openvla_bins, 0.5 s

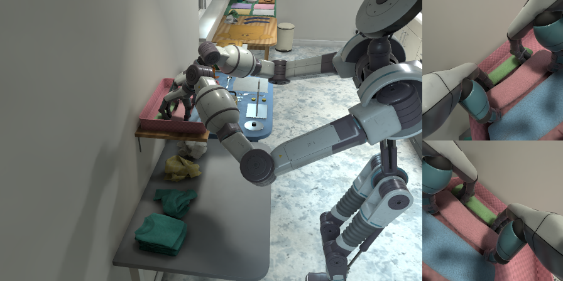R -122 -190 1702, 1 82 57, -100 2 -2, 56, tips 21 20 153, 30 96 155, 6 96 154. L -146 -99 1571, 1 84 55, 95 17 -27, 55, tips 21 -20 153, 30 -96 155, 6 -96 155. Base. Camera 1892, -1 -83 -56

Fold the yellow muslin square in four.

128 125 126 128 128 128 123 128 128 128 128 128 128 128 129 128 128 125 126 128 128 128 123 128 128 128 128 127 128 128 127 128 128 128 128
